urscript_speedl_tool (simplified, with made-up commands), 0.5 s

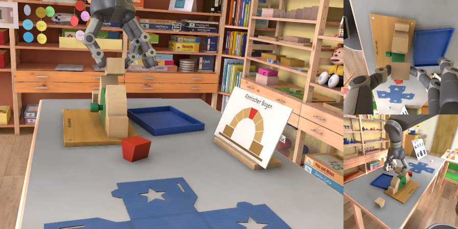R -139 131 930, 9 97 -24, 93 0 36, 38, tips 0 -33 175, 30 99 175, 0 29 178, -30 96 176. Base. Camera 1041, 2 28 96, 100 -7 0

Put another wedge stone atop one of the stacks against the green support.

speedl(in_tool([0.025, -0.010, 0.029, 0.04, -0.05, 0.15]), a=5)
rq_move(216)
set_thumb([0.000, 0.000, 0.000])
set_index([0.000, 0.000, 0.000])
set_middle([0.000, 0.000, 0.000])
set_ring([0.000, 0.000, 0.000])
set_base([0.000, 0.000, 0.000])
